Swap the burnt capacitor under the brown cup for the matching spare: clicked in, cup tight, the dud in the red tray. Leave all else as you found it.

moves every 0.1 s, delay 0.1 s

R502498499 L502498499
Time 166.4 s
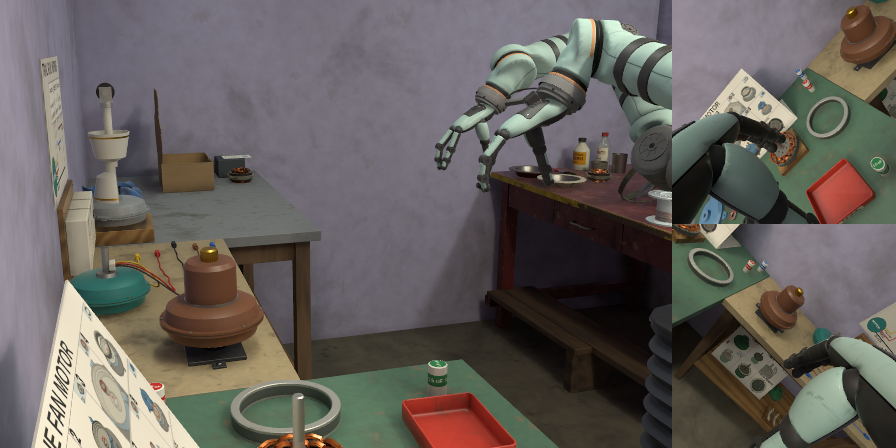C515 R565561594500600500404500473081t513490603i518589604m503590605e651506637 L563551494500600500596500527080t513510603i520411604m505410605e621526437

hold
L501499499i501500500
Lm501500500
Li502500500m502500500
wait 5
Rt500499500i500502500
Rt500493497i500508496m500505498
Rt499487493i500515491m500512493
Rt500483489i500518488m500516490
Rt499485489i500516489m500516488
Rt499491491i500512490m500511491
Ri500508492
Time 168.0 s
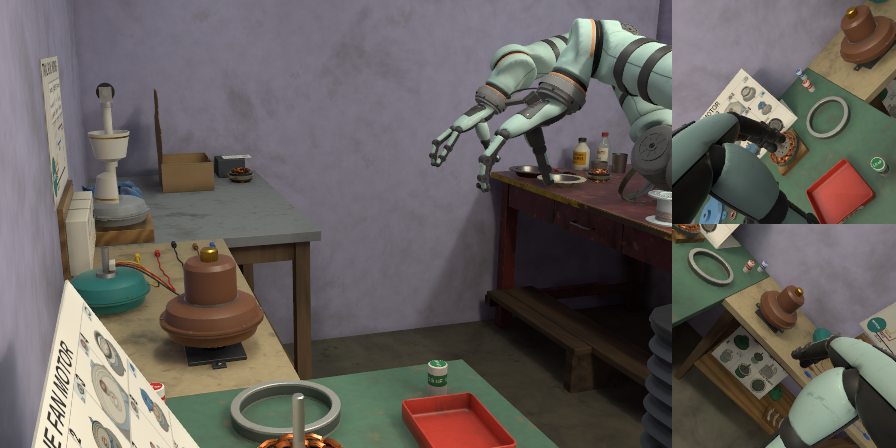C515 R565561594500600500404500473081t512472592i518605596m503607594e651506637 L563551494500600500596500527080t513510603i520411604m505410605e621526437

Ri500506494
Rt502499499i500504495
Ri500503496
Ri501503496
Ri501503496 B502497501
Ri501502496 B504491504
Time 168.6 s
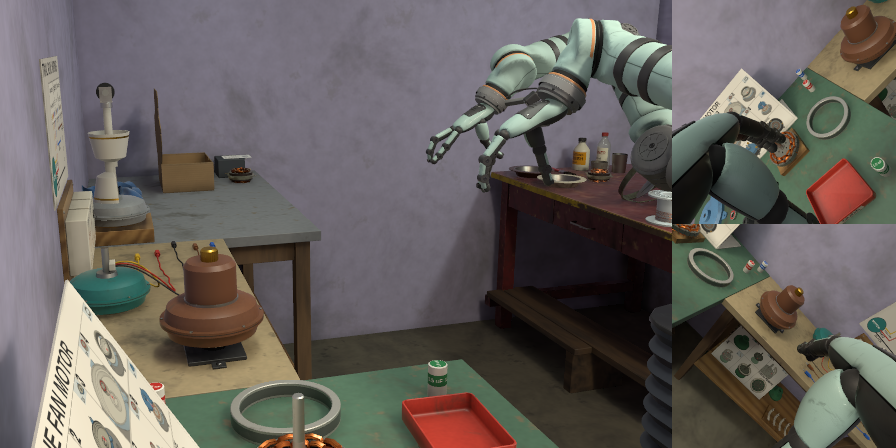C515 R565561594500600500404500473081t513469589i517610592m503611591e651506637 L563551494500600500596500527080t513510603i520411604m505410605e621526437

B507485507
B510480509
Ri500499500 B513475511
B516470513
B518465515
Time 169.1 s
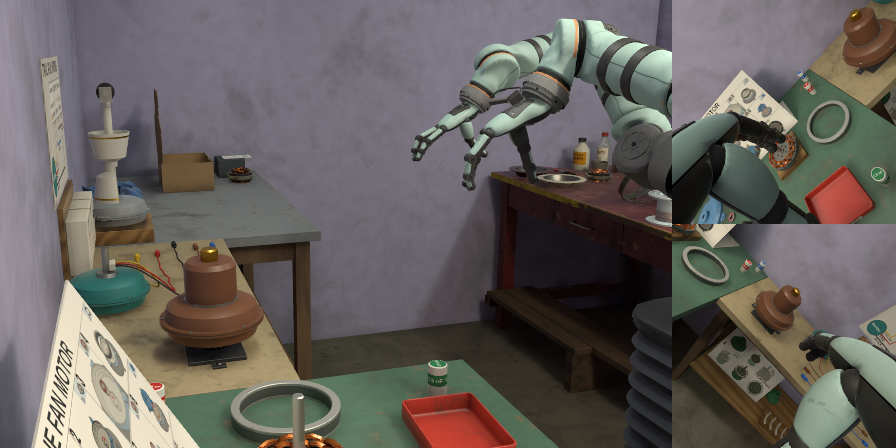C515 R556561598500600500404500470081t513469589i518612589m503611591e641506643 L558551498500600500595500530080t513510603i520411604m505410605e617526443

B520460517
B523455520
B526451522
R499500502 B527448522
B528445524
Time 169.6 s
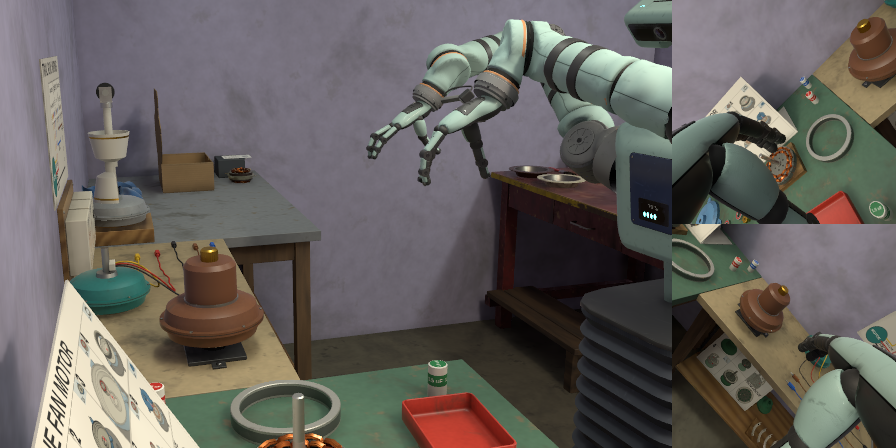C515 R531561608500600500407500463081t513469589i518610590m503611591e608506662 L540551509500600500593500537080t513510603i520411604m505410605e602526460

B530443525
L502498500 B531441526
B532439527
B533438527
B534437528
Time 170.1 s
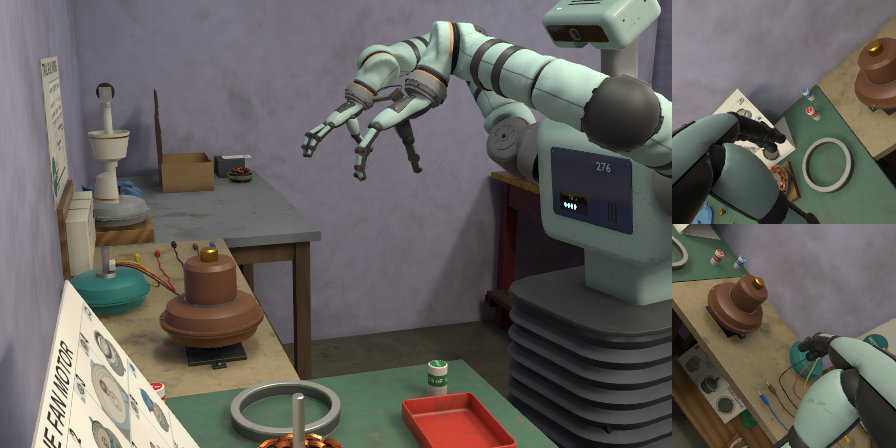C515 R501561617500600500411500455081t513469589i518610590m503611591e576506676 L519551520500600500589500545080t513510603i520411604m505410605e587526474

B533437528
B532437527
B532438527
B532440527
B531442526
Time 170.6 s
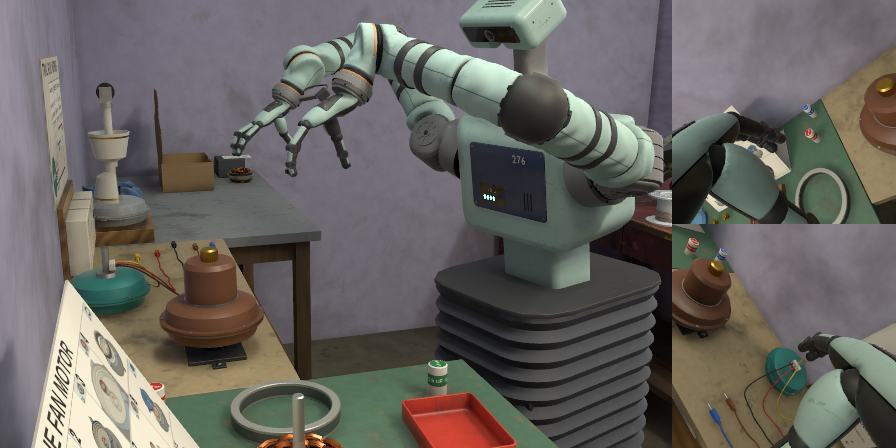C515 R464561625500600500416500445081t513469589i518610590m503611591e533506692 L492551530500600500584500555080t513510603i520411604m505410605e565526492

B529444524
B528448523
B526451522
B524454520
B522458518
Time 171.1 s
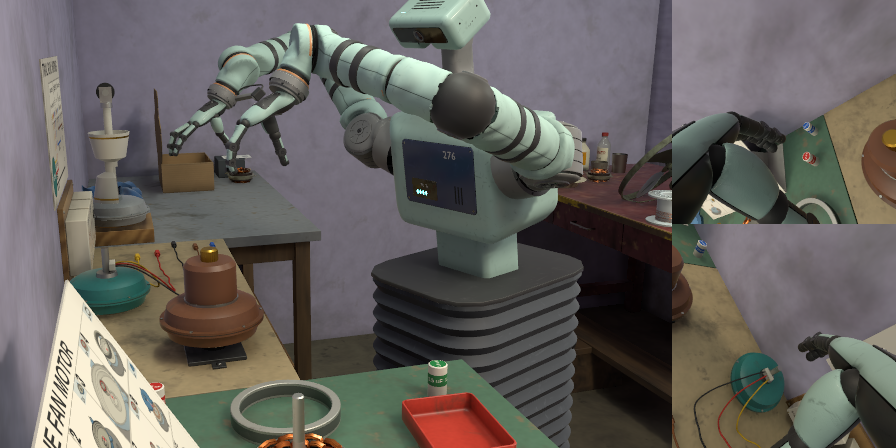C515 R431561628501600500422500438081t513469589i518610590m503611591e494506701 L469551536500600500578500562080t513510603i520411604m505410605e545526505

B519462517
B516467515
B514472512
B512478509
B509483507
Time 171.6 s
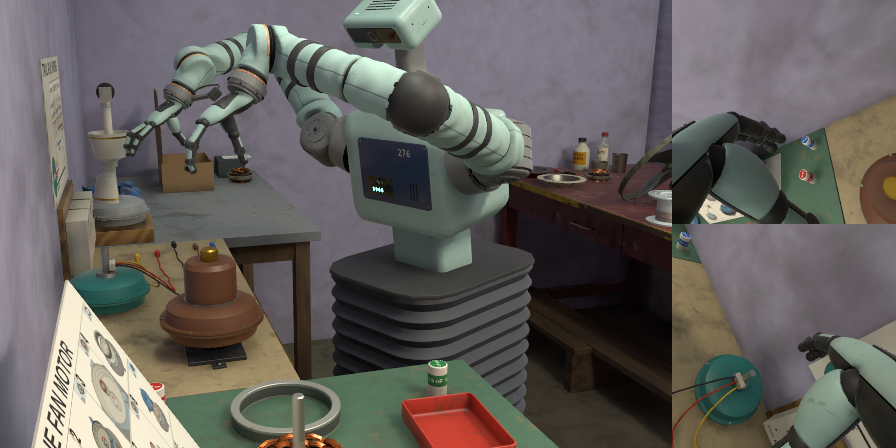C515 R410561628501600500426500433081t513469589i518610590m503611591e468506705 L453551539500600500574500567080t513510603i520411604m505410605e531526512

B505489505
B503495503
hold
hold
hold
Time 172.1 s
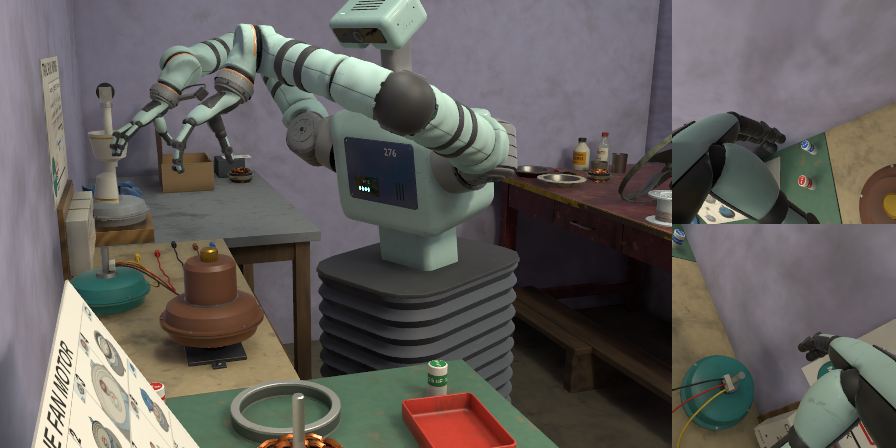C515 R405561628500600500427500432081t513469589i518610590m503611591e461506705 L449551539500600500573500568080t513510603i520411604m505410605e527526514

hold
Ri500498501 L501499500i500501501
Rt500504504i500494505m500495504 L510501492500501500500t500499501m500502500
L521504483500503500500t500498501i500505501m500503500
Rt500504504i500495504m500495504 L531506474500504500500t500496501i500501500m500502500
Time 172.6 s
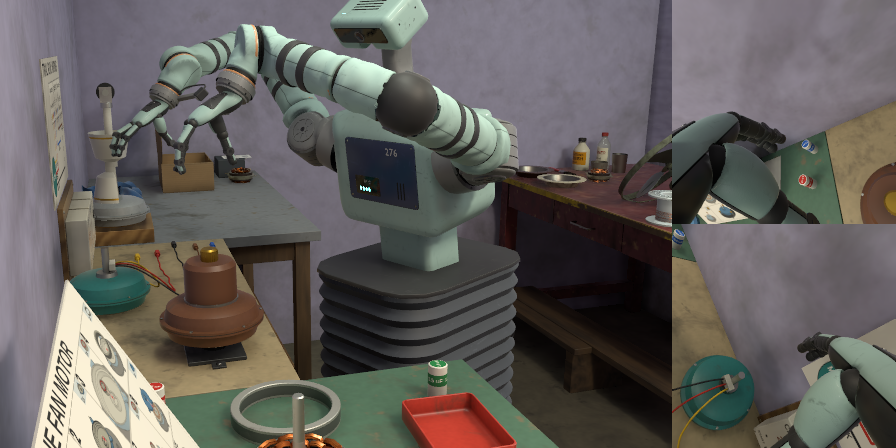C515 R404561628501600500427500432081t513469589i518608591m503610591e461506705 L450551537500600500573500568080t513510603i520412605m505411605e529526513

Ri500495504m500495504 L537507468500505500500t500486503i500505501m500507501
Rt500502502m500496504 L539508466500506500500t500496500i500500499m500505500e543521475
Rt500502502 L539509466500506499500t500496500i500502499m500505500e544521479
Rt500503502i500499500m500498501 L539509466500505499500t500499499i501502498m500504499e546521483
Ri500498500 L538508466500505499500t500497500i501503498m500505500
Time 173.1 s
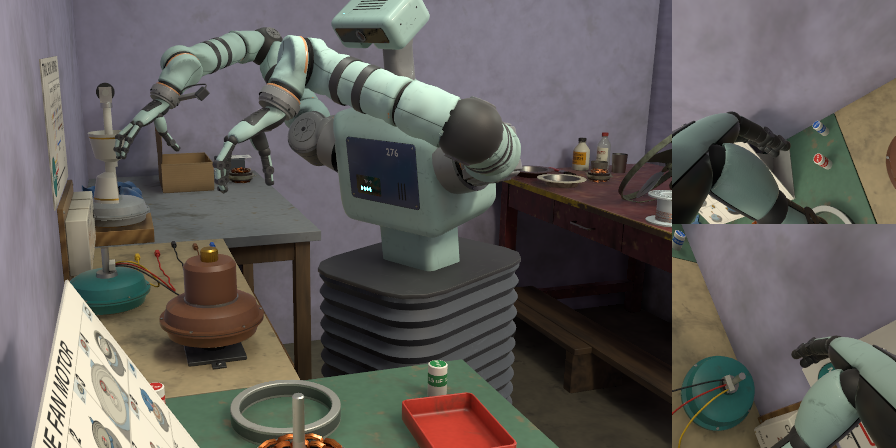C515 R405561628500600500427500432081t513475595i518601597m503602598e461506705 L471557518500600500581501559069t513502605i519422607m505418605e556538497

Rt500505502i500495502m500497501 L539508466500505499500t500496500m500505500
Rt500501500i499500500m500499500 L540509466500505500500t500496500i500504499m500505500
Rt499500500i500502499m500501500 L539509466500506500500m500505500
L537509467500506499500t500497500i500505500m500505500
Rm500501500 L531507473500504499500t500496500i500504500m500505500
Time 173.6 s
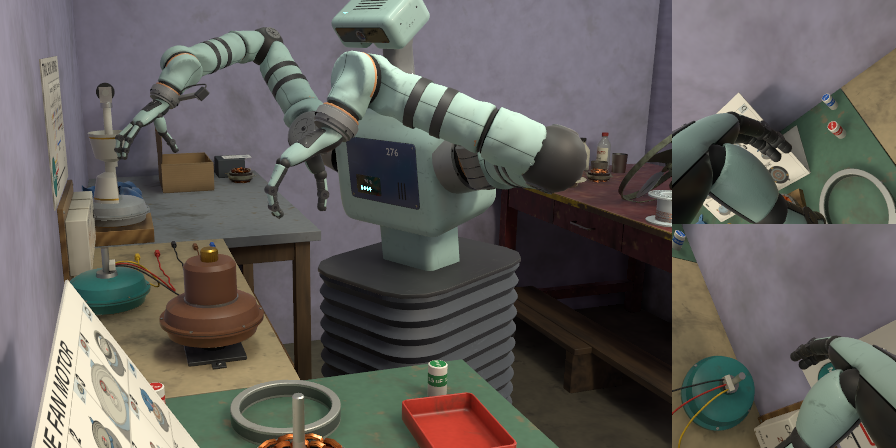C515 R405561628500600500427500432081t513478596i517599598m503601598e461506706 L490562501499600500586501551058t513497605i520427605m505425605e579544495

L523504480500503499500m500505500
L512501490t500496500m500503500
L503499498500500500500t500496500
Lt500492500i500505500m500504500
L501499501t500499500i500501500m500501500
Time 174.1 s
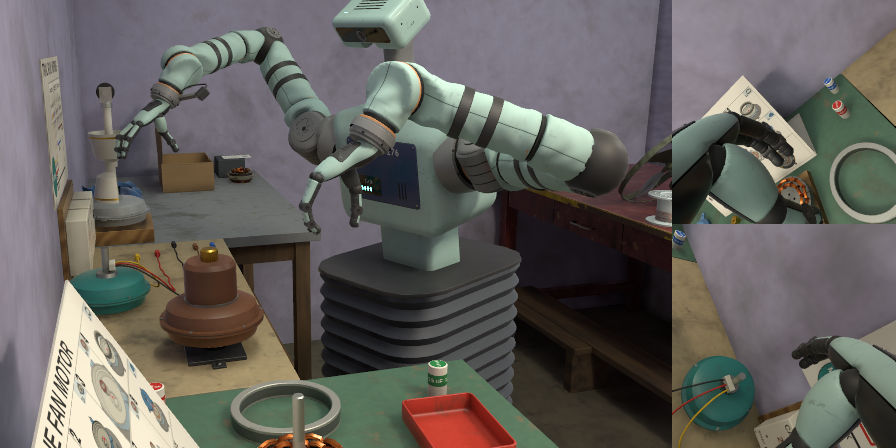C515 R405561628500600500427500432081t512477596i518601597m503602598e461506705 L500564491500600500588500547049t513492605i520431605m505431605e591545497

hold
Lt500502500i500498500m500498500
R502498501 L501498501
R502497502 L502497501
hold
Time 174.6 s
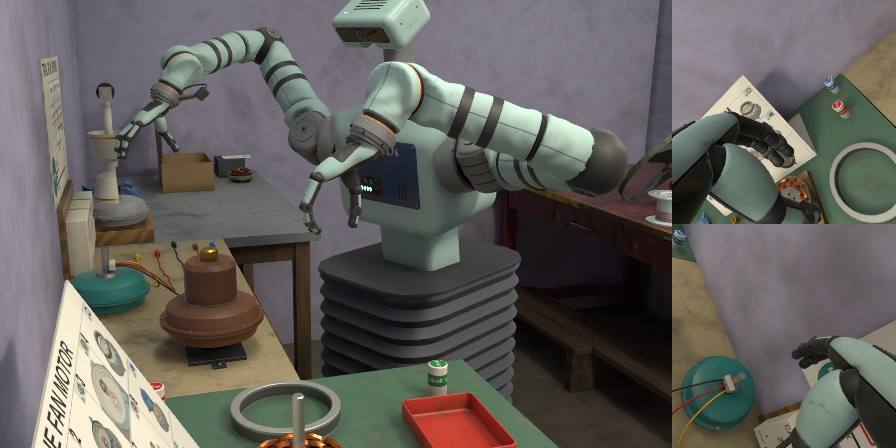C515 R405561628500600500427500432081t512477596i518601597m503602598e461506705 L500564491500600500588500547046t513490605i520432605m505431605e591545497

hold
L501499501
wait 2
R501499500499501499500
R500502499496503496500e491511504
R499505497494504493500e483521508
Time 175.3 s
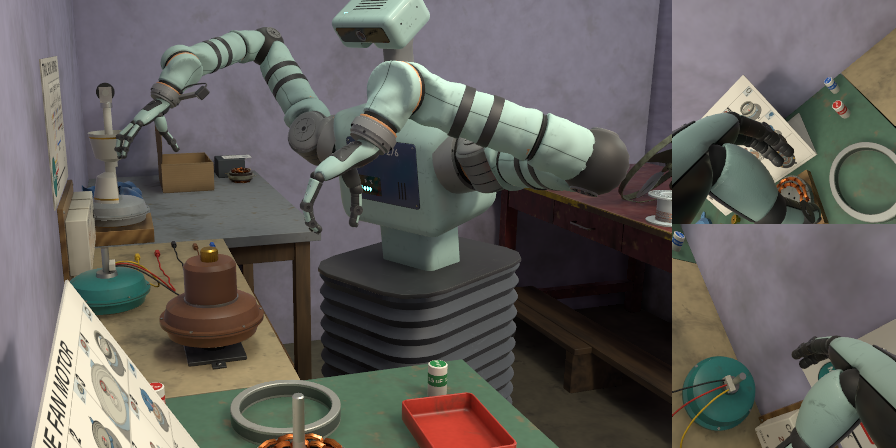C515 R405561628502600499426501433081t512477596i518601597m503602598e461506706 L500564491500600500588500547046t513490605i520432605m505431605e591545498

R499509492492505490500e475528508
R500513485491506487500e468533504
R503516476492506485500e462538497
R508517465494506483500e456540486
R515516453496504483500e453538473
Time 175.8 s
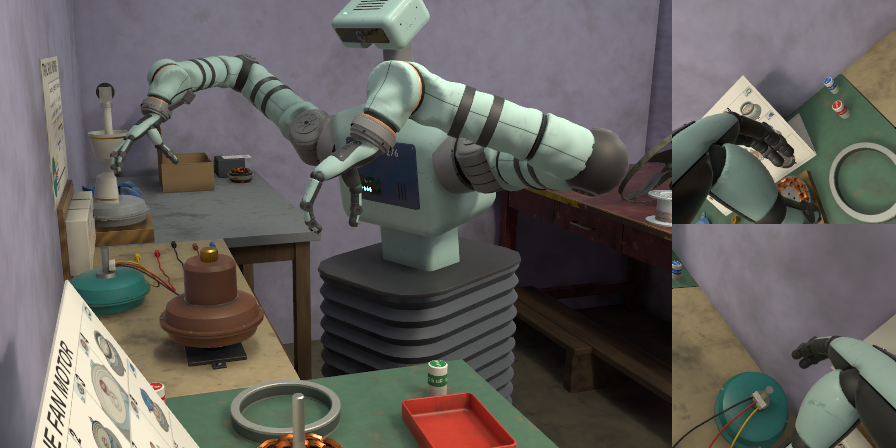C515 R407569615528594482420512441081t512477596i518601597m503602598e442527706 L500564492500600500588500547046t513490605i520432605m505431605e591545498

R523514443499502485500e453532458
R532510436503500488500e456522443
R540505434507500492500e463510431
R546501436509500498500e474496423
R549498441510501505500e486486419
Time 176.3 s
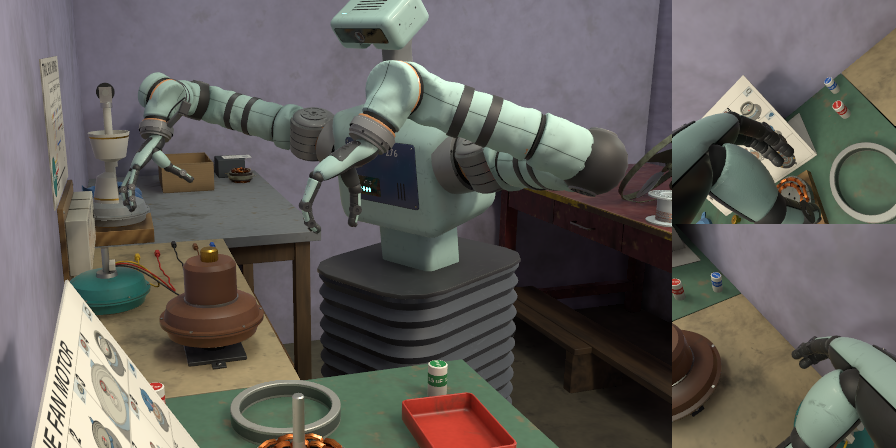C515 R422575584546588487423532445081t512477596i518601597m503602598e422536682 L500564491500600500588500547046t513490605i520432605m505431605e591545498

R549494449510503510500e499475422
R546492458509504515500e511469426
R540491466506505518500e521466434
R533491474503505519500e526467447
R525491481501504518500e527472459
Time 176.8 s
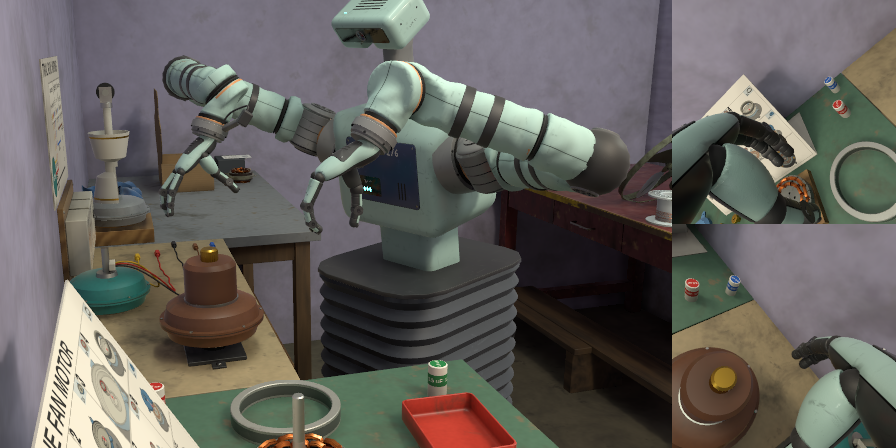C515 R445572559522598500413520456081t512477596i518601597m503602598e423522641 L501564491500600500588500547046t513490605i520432605m505431605e591545498

R518492487500504515500e525479468
R512493492499503511500e520485478
R507495496499502507500
hold
hold
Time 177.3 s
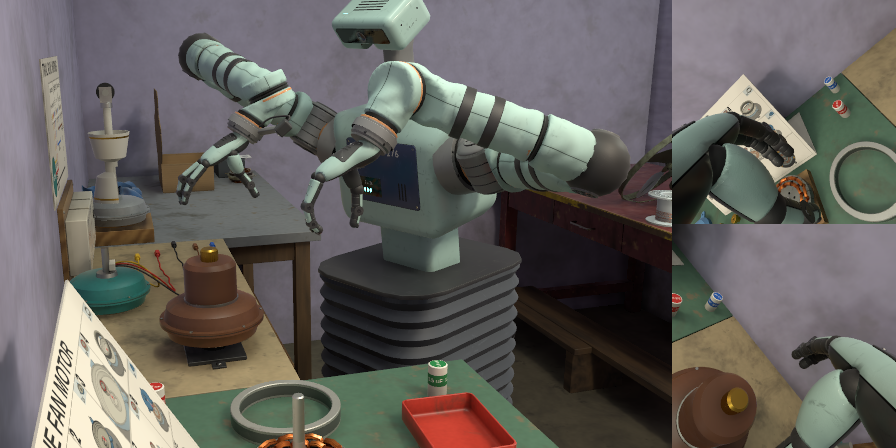C515 R452569553500600500408500461081t512477596i518601597m503602598e435511625 L501564491500600500588500547046t513490605i520432605m505431605e591545498

hold
hold
hold
R499498502
hold
hold
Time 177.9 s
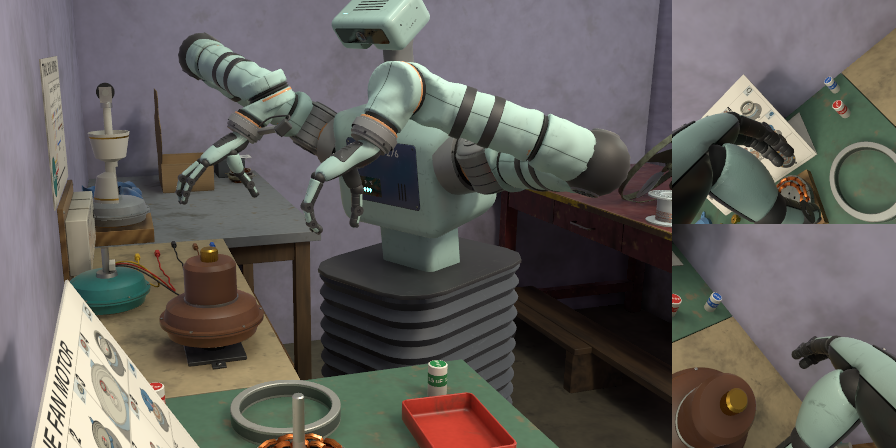C515 R452569553500600500408500461081t512477596i518601597m503602598e435510625 L501564491500600500588500547046t513490605i520432605m505431605e591545498

hold
R498505500500504500500
R496513499500508500500
R495519498500511500500
R494523497499514500500
R493524497499516500500
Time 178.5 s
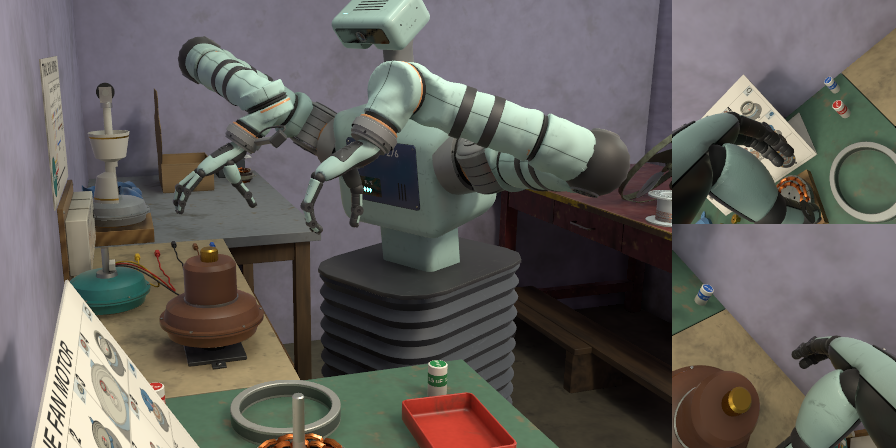C515 R450575552500600501404500471081t512477596i518601597m503602598e436513622 L501564491500600500588500547046t513490605i520432605m505431605e591545498

R493525498500515500500
R494524499500515501500
R496523499500514501500 L500498502
R498521500500513500500
R499519501499512500500
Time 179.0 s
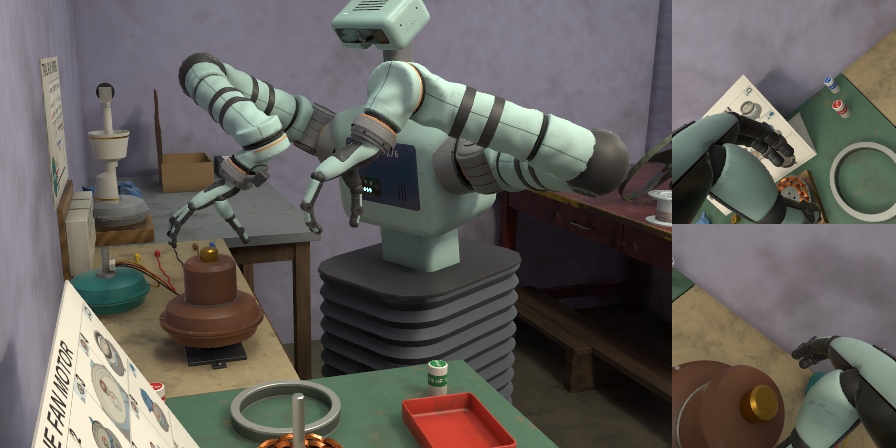C515 R447589550500600500400500501081t512477596i518601597m503602598e438521612 L500564491500600500588500547046t513490605i520432605m505431605e591545498

R499515501499509500500
R500511502500507500500t501502502i500498502m500497502
R501505502500509500500t501505503i500499500m500498500
R500500501500512500500t501513505i500492503m500494501
R500498501499520500500t500503501i500497502m500498501
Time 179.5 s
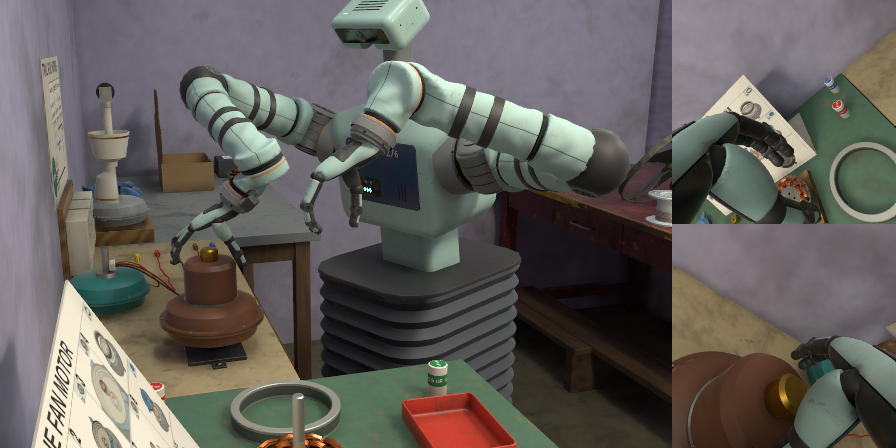C515 R446597550500600500402500520081t513479598i518600598m503600599e439526607 L500564491500600500588500547046t513490605i520432605m505431605e591545498

R501499502500529500500t500508503i500494503m500497502e509510487
R500499501500535500500t501519505i499487504m500493502
R499499501500540500500t502533505i499478505m500488502
R499499502500542500500t502527505i499485504m500491502
R497499502500542500500t507493499i500508499m500504501
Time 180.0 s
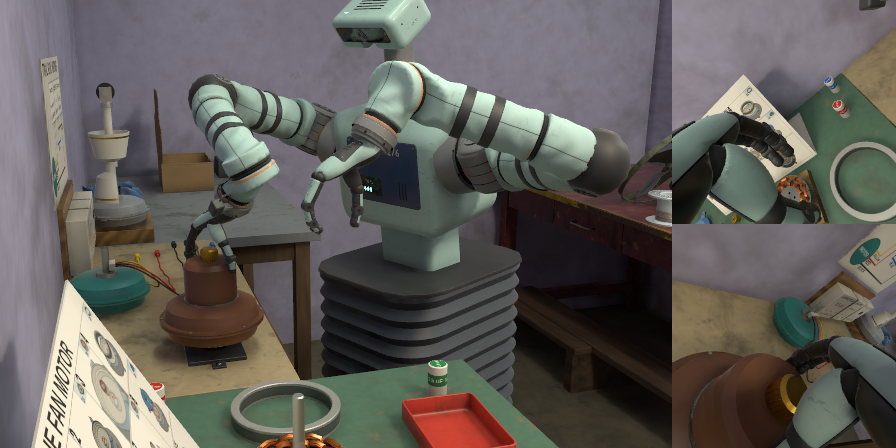C515 R447597550500600500429500570081t506490602i518587602m503591601e444530600 L501564491500600500588500547046t513490605i520432605m505431605e591545498

R495499502500538500500t513486497i498513496m500510499
R495500502500533500500t518491500i499506499m500500503
R498500502500525500500t507498499i500498501m500498502
R501498502500516500500t501502501i500492504m500496503
R502497502t498511504i500493503m500499500
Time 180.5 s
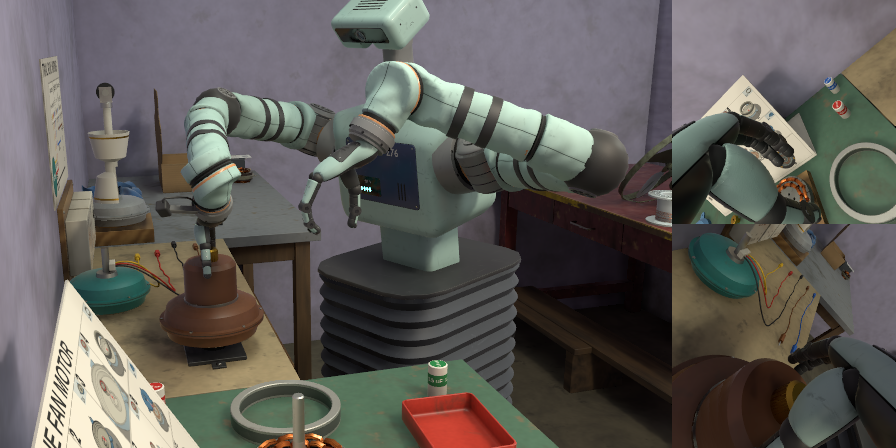C515 R446598550500600500486500599081t515483600i518595602m503592604e446536597 L500564491500600500588500547046t513490605i520432605m505431605e591545498

R501498502499502501500t499525506i500486504m500494501
Rt499504501i500498501m500498500
Rt499517503i500491502m500494501
Rt500532502i499480503m500490501
R500499503500498500500t501541501i499473503m500487501
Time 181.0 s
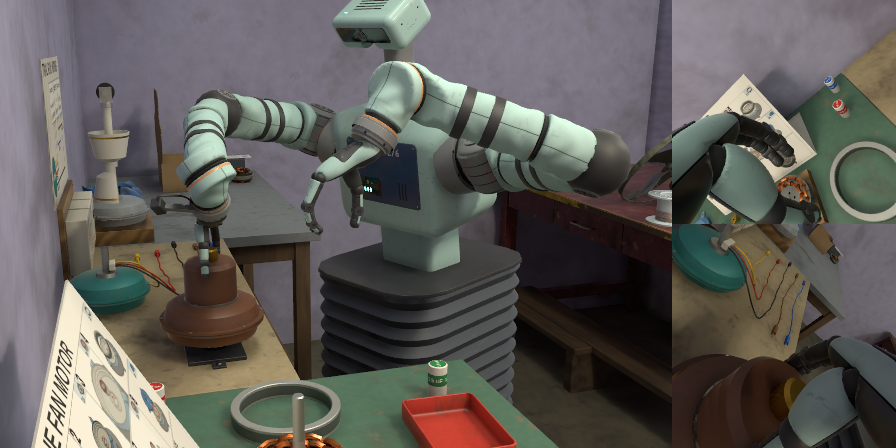C515 R446597549500600500493500600081t514488602i518588605m503588605e446537597 L501564491500600500588500547046t513490605i520432605m505431605e591545498

R500499503500493500500e501502498
R500499503500485500500t501543502i499473503m501486500
R500500503500473500500
R500500503500462500500t496536503i500478503m502490500
R500500503500454500500t495527504i501485503m502494500
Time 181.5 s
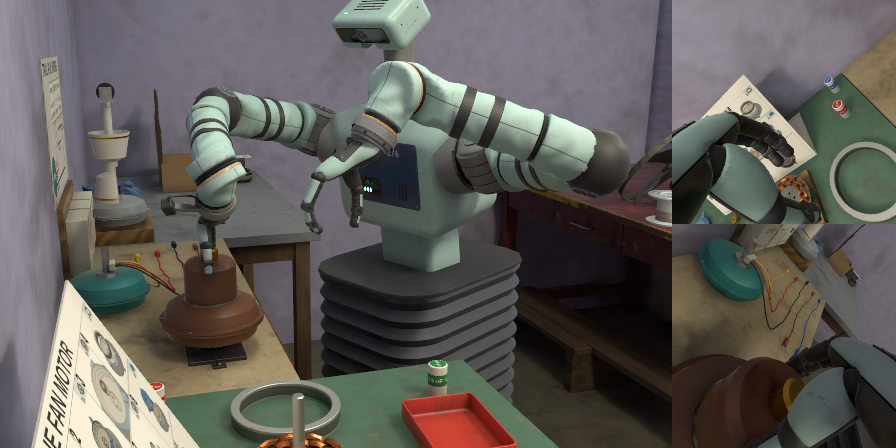C515 R446597549500600499471500596081t517488603i516586605m502585606e446535597 L501564491500600500588500547046t513490605i520432605m505431605e591545498

R500500503501448500500t493520504i501490502m501497500e489488514
R500500503501445500500t494525504i500488502m500496500
R500500503501445500500t496524504m500495500
R501500504500446501500t499508502i499496501m500498500
R500500504500446501500t501499500i499500500m500499500
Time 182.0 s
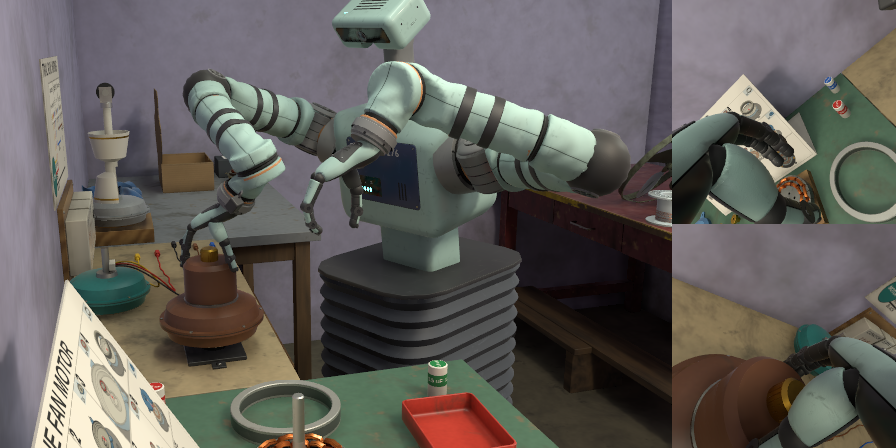C515 R446597549500600500405500531081t515487602i519585605m504585605e440527606 L500564491500600500588500547046t513490605i520432605m505431605e591545498

R500500504501446500500m500499500e474502533
R500500504501445500500e472507538
R501499503500445500500e473511540
R502499502499447500500
R502499502499451500500i500495502
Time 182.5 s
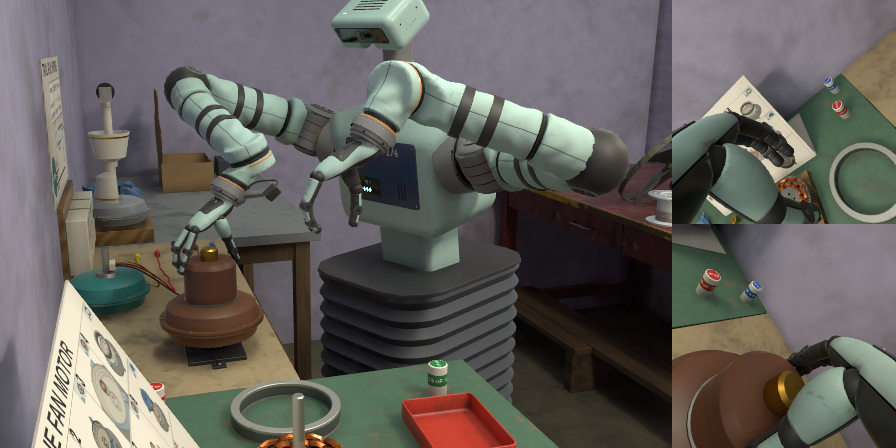C515 R446597550500600501425500434081t516485602i518589604m504586605e427527625 L500564491500600500588500547046t513490605i520432605m505431605e591545498

R502499503500458500500t497505501i500499500m500499500
R502499503500469500500t497502501i500501500m500501500
R501499503499481499500t497498499i500503498m500506498
R501499503499496499500t499493496i500507496m500509496
R500499503500511500500i500507496m500509496
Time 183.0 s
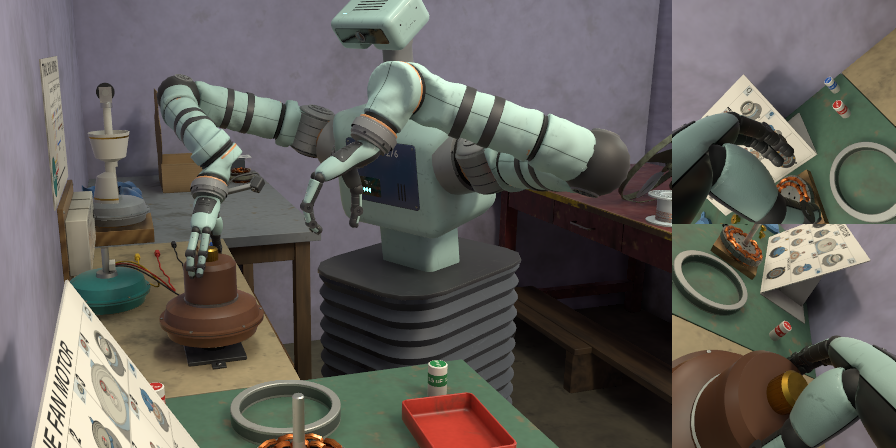C515 R446597549500600500483500402081t513488603i518593603m503590605e421532638 L501564491500600500588500547046t513490605i520432605m505431605e591545498

R500499502500525500500i500507495m500505497
R501499501500536500500i500506495m500502499
R501499501500545500500i500503497
R501499500500551500500i500502498
R501499500500553500500i500501499
